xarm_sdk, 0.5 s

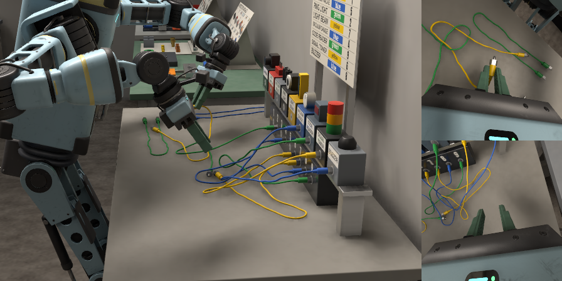R 344 -519 192, 56 0 -83, 1 -100 1, 33. L 363 91 105, -47 -29 -83, -52 86 0, 13. Base. Camera 247 -1784 649, 8 94 -33, 100 -9 0
right.set_servo_cartesian([344.0, -519.0, 192.4, 179.3, -33.8, 1.0])
right.set_gripper_position(253)
left.set_servo_cartesian([363.0, 91.3, 104.7, -179.7, -33.5, -149.1])
left.set_gripper_position(98)
base.move(0.0, 0.0, 0.0)

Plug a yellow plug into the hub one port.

right.set_servo_cartesian([343.9, -519.1, 192.2, 179.2, -33.8, 1.0])
left.set_servo_cartesian([394.7, 88.9, 106.0, -179.8, -33.5, -100.6])
left.set_gripper_position(0)
base.move(0.1, 0.0, 0.0)
